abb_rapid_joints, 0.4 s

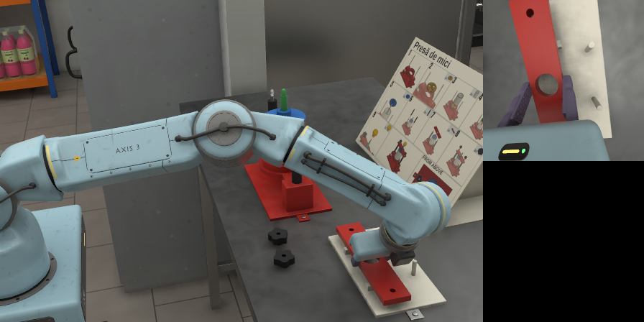R joints 3 77 -40 47 36 104 17, 730 -95 27, 0 54 -84, 100 0 0, 50. Torso joints 529. Base. Camera 309 -951 736, 17 87 -47, 97 -22 -5
MoveAbsJ [3.2,77.2,-39.6,47.3,36.4,104.4,16.7], vmax, fine, tool0;
g_MoveTo 49.5;
Set_torso [529.3];
Set_base [0.0,0.0,0.0];

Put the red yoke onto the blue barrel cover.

MoveAbsJ [1.1,72.3,-42.7,50.2,34.4,109.3,15.3], vmax, fine, tool0;
g_MoveTo 39.7;
